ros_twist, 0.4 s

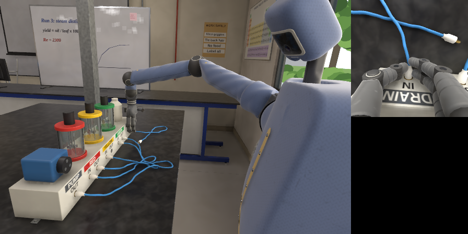R 918 -546 955, 0 -1 -100, -31 95 -1, 2, tips 0 -14 176, 15 7 176, -15 15 178. Base. Camera 193 604 1446, 33 -90 -28, -94 -35 4

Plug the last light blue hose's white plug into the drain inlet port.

twist: {linear: {x: -0.024, y: -0.008, z: -0.002}, angular: {x: 0.00, y: 0.00, z: 0.00}}
gripper: {position: 0.000}
thumb: {thumb_x: 0.000, thumb_y: 0.000, thumb_z: 0.000}
index: {index_x: 0.000, index_y: 0.000, index_z: 0.000}
middle: {middle_x: 0.000, middle_y: 0.000, middle_z: 0.000}
cmd_vel: {linear: {x: 0.002, y: 0.000}, angular: {z: 0.006}}
